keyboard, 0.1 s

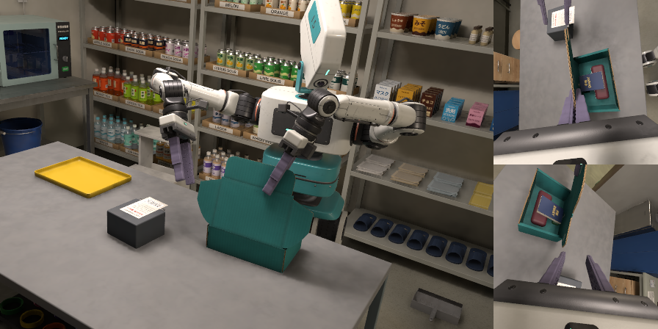R -117 530 1184, 25 77 -59, -37 -49 -79, 52. L 107 511 1120, -42 90 -10, 40 28 87, 3. Base. Camera 718, 4 37 93, 100 -9 0

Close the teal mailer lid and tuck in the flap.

L> x3
